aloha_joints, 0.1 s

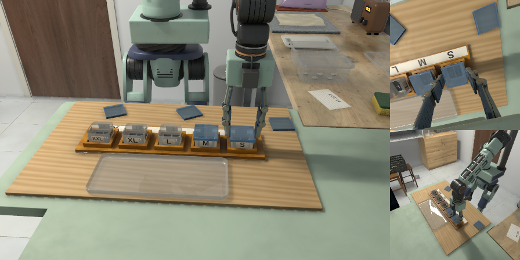R joints -50 55 -41 86 41 55 1, 544 234 74, 0 0 -100, 6 100 0, 58. Torso joints 395. Base. Camera 1174 122 492, -83 0 -56, 0 100 0
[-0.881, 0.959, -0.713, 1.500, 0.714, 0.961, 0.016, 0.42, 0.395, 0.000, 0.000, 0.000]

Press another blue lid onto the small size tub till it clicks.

[-0.873, 0.960, -0.708, 1.494, 0.716, 0.968, 0.013, 0.51, 0.395, 0.000, 0.000, 0.000]
